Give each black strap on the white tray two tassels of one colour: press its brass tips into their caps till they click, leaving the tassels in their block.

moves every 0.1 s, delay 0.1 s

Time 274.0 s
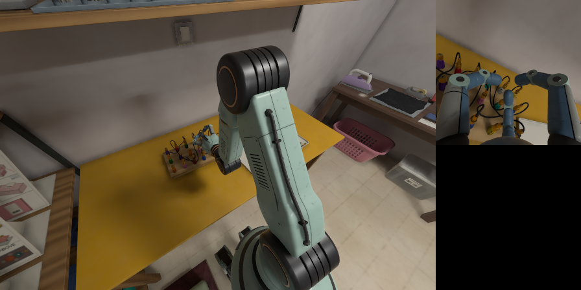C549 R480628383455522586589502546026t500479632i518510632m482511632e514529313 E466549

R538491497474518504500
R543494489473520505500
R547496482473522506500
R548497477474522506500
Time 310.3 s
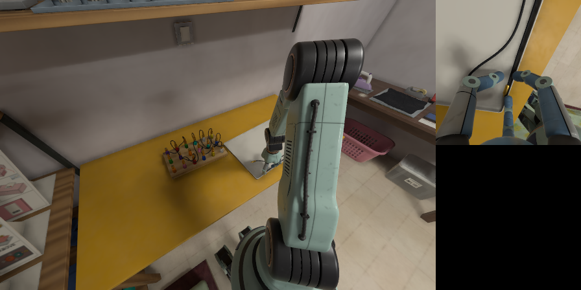C549 R568669360517598506536499407040t500483647i515509647m457525647e544530320 E466549

R503499503
R504499504499500500500
R504499504
R503499505
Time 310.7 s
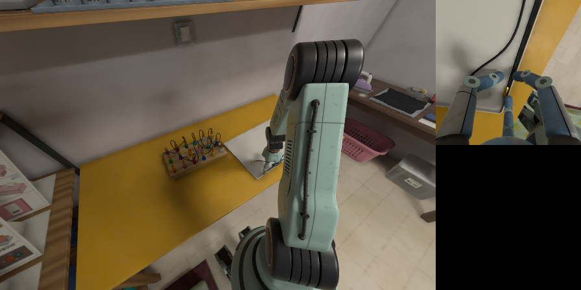C549 R570669361517598505536498407040t500483647i515509647m457525647e545530320 E466549

R503500505
R503500505
R502501503
R501503501
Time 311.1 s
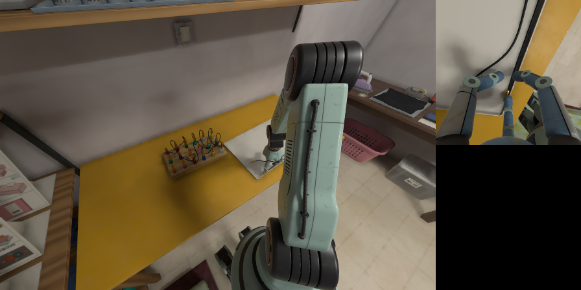C549 R571669363517598505536498407040t500483647i515509647m457525647e545531321 E466549

R501503500
R500502500
R500502500
R500502500
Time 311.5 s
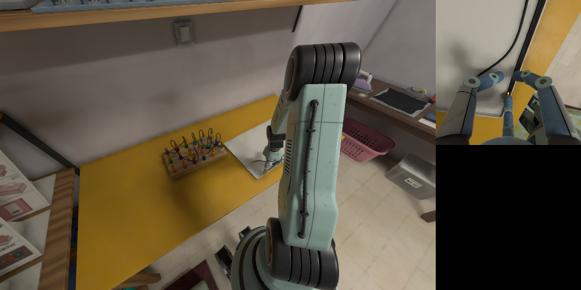C549 R571670364517598505536498407040t500483647i515509647m457525647e545532322 E466549

R500500500
Rm501499500
hold
hold
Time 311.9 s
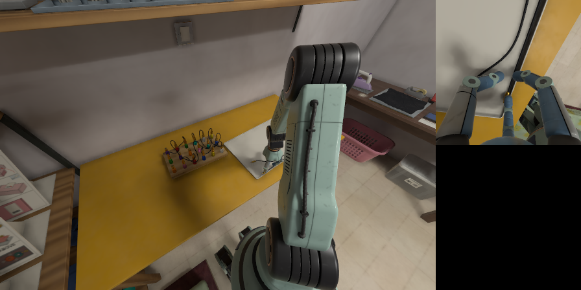C549 R571670364517598505536498407040t500483647i515509647m458524647e545532322 E466549

hold
hold
R499500501
R497500503500501501500
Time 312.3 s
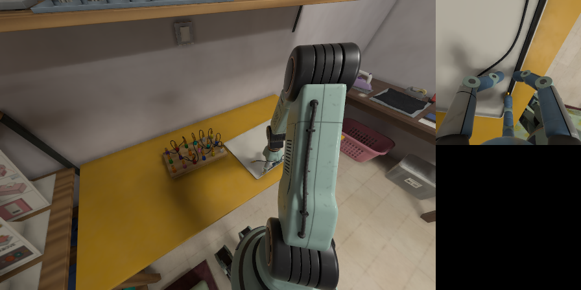C549 R571670364517598505536498407039t500483647i515509647m458524647e545532322 E466549

R497501504
R497501504500500500500
R497500505
R497500505m499501500
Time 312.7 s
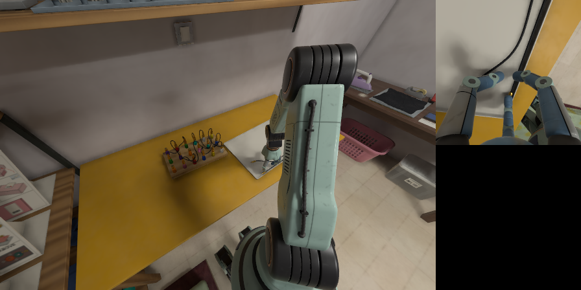C549 R570670365516599504535498407039t500483647i515509647m458524647e545532323 E466549

R497501504
R498501503
R498501503
R498501504
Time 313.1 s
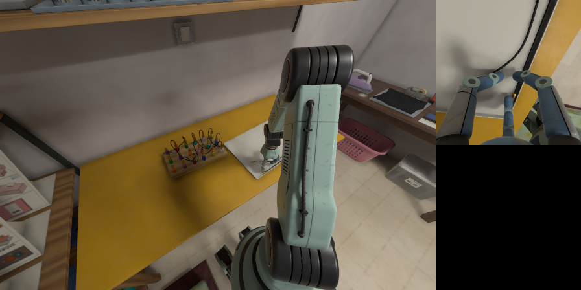C549 R569670367516599504536498407040t500483647i515509647m458524647e544533323 E466549

R498499503
R500496502
R503494501
R506495499
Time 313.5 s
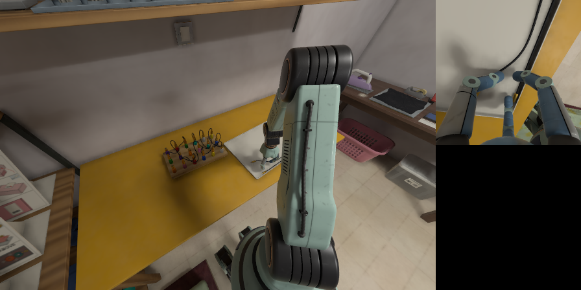C549 R569669368516599504536498407040t500483647i515509647m458525647e544533323 E466549

R509497497
R510500497
R509502498
R507503499
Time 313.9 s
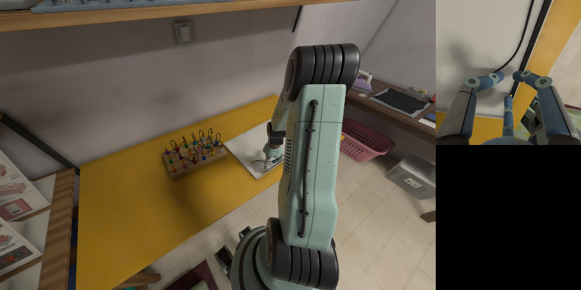C549 R572669367516599505536498407040t500483647i515509647m458525647e546532323 E466549

R504502499
hold
hold
hold
Rt500506500i496498500
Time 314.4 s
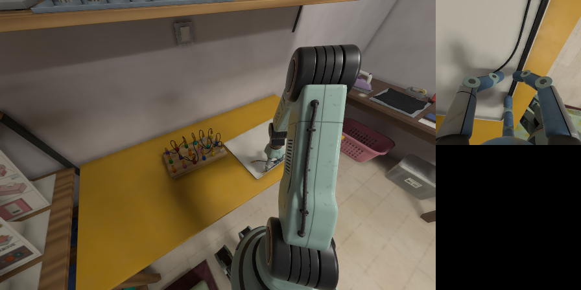C549 R574669367516599505536498407040t500483647i515509647m458525647e547533323 E466549

hold
Ri496498500
Ri497498500
hold
hold
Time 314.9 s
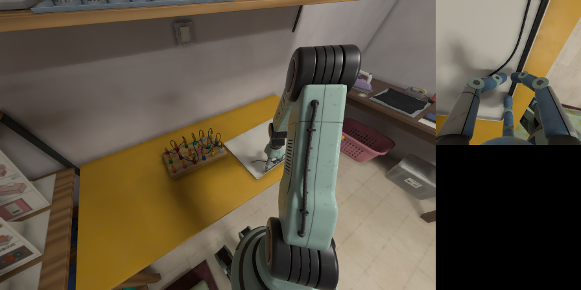C549 R574669367516599505536498407032t500489647i510506647m458525647e547533323 E466549

hold
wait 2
R496500495498503502500
R492500489496507504500
R491500486495508504500
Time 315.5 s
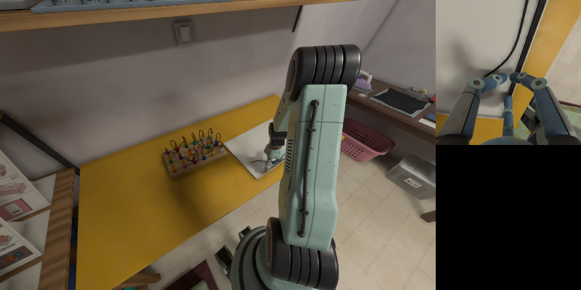C549 R572669365515599502533497405032t500489647i510506647m458525647e547533323 E466549

R491499486495508504500
R491499487495509504500
R491500487495509505500
R491500487495508505500
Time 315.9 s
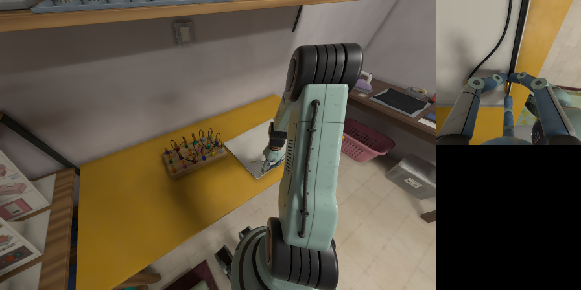C549 R568669358507599492519491402032t500489647i510506647m458525647e547532322 E466549

R491500486495508504500
R491500486495508504500
R492500487495508504500
R495500492497505503500
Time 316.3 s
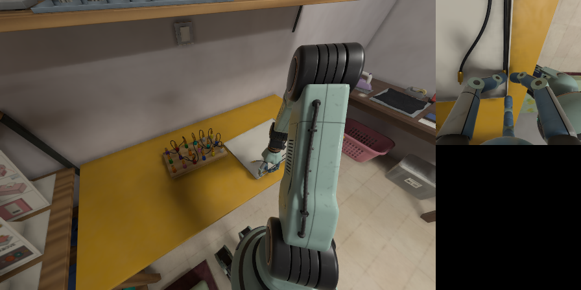C549 R563669352500599485508485401032t500489647i510506647m458525647e547532322 E466549

hold
hold
hold
R501502500
R503505500
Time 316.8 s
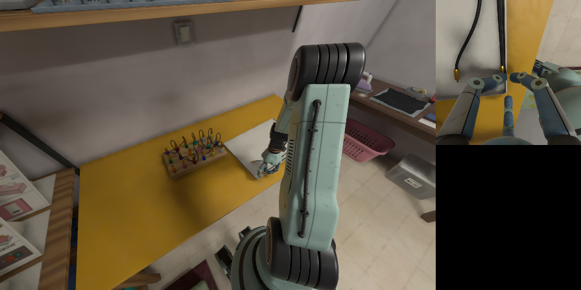C549 R563669351498599484507484401032t500489647i510506647m458525647e547532322 E466549

R502505500
R501504500
R500503499
hold
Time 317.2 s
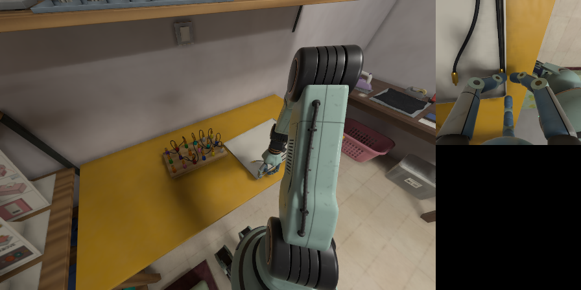C549 R564671351498599484507484401032t500489647i510506647m458525647e548533323 E466549

hold
Rt500499500
Rt500498501
hold
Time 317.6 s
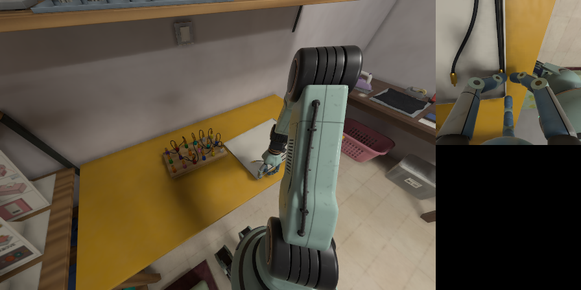C549 R564671351498599484507484401032t500489646i510506647m458525647e548533323 E466549

R500501501t500498501
R499501502t500498501
R498501504
R497501504t500497501
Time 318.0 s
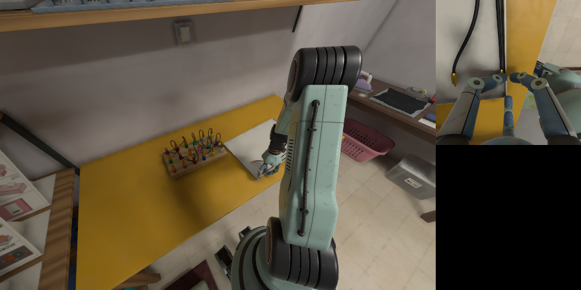C549 R563671352498599484507484401032t500489646i510506647m458525647e548533324 E466549

R497501504t500496501
R497502504
R497502504t500496502
R497501504
